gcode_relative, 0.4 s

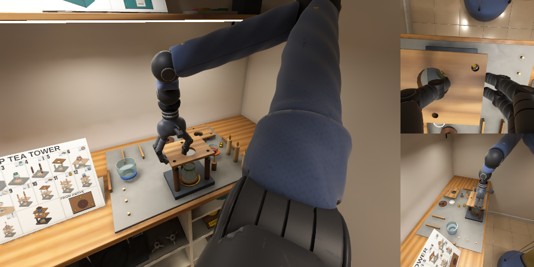R 466 -557 1007, 0 -1 -100, 58 82 0, 59, tips 0 -42 176, 15 40 177, -15 40 178. Base. Head -62 32. Camera 96 -88 1483, 40 -75 -53, -88 -47 0

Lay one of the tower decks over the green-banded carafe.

G91 G1 X-0.1 Y-0.4 Z-9.8 A-0.5 B0.2 C0.2 S44.3
